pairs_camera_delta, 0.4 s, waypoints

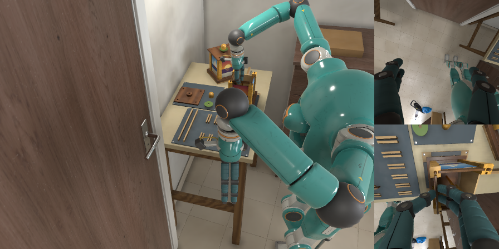R 250 -214 1655, 15 70 70, 28 -71 65, 0, tips 0 -9 145, 12 8 146, -12 8 146. L 108 131 892, 5 74 67, 7 -67 74, 126, tips 0 75 145, 12 -74 147, -12 -74 147. Base. Camera 1111, -5 -75 -66

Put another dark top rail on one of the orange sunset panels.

R: position x=+2 y=+4 z=+3 rotation rx=+1.3 ry=-2.1 rz=+1.5 thumb thumb_x=+0 thumb_y=+8 thumb_z=-3 index index_x=+0 index_y=-5 index_z=-2 middle middle_x=+0 middle_y=-5 middle_z=-2 | L: position x=+0 y=+0 z=+0 | base forward=+0 left=+0 turn_left=+0.0
